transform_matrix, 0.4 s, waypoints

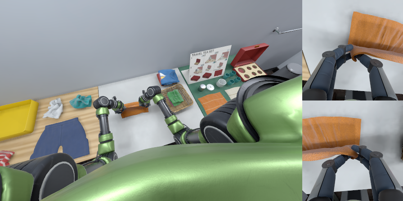R 439 -60 869, 3 0 -100, -5 -100 0, 0, tips 0 -6 145, 12 5 146, -12 7 147. L 445 142 869, 3 0 -100, 7 -100 0, 0, tips 0 6 146, 12 -7 147, -12 -5 146. Base. Camera 92 -16 1682, 42 -12 -90, -27 -96 0
right matrix: 0.998 -0.054 0.032 0.439 -0.054 -0.999 0.000 -0.060 0.032 -0.001 -0.999 0.869; gripper: 0.000; thumb: 0.000 -0.006 0.145; index: 0.012 0.005 0.146; middle: -0.012 0.007 0.147
left matrix: 0.997 0.066 0.030 0.445 0.066 -0.998 0.003 0.142 0.030 -0.001 -1.000 0.869; gripper: 0.000; thumb: 0.000 0.006 0.146; index: 0.012 -0.007 0.147; middle: -0.012 -0.005 0.146
base: 0.000 0.000 0.000

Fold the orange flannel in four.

right matrix: 0.992 -0.069 -0.101 0.465 -0.070 -0.998 -0.005 -0.062 -0.100 0.012 -0.995 0.850; thumb: 0.000 0.022 0.127; index: 0.012 -0.016 0.134; middle: -0.012 -0.016 0.135
left matrix: 0.995 0.054 -0.089 0.478 0.054 -0.999 -0.003 0.143 -0.089 -0.002 -0.996 0.850; thumb: 0.000 -0.024 0.127; index: 0.012 0.018 0.134; middle: -0.012 0.016 0.134
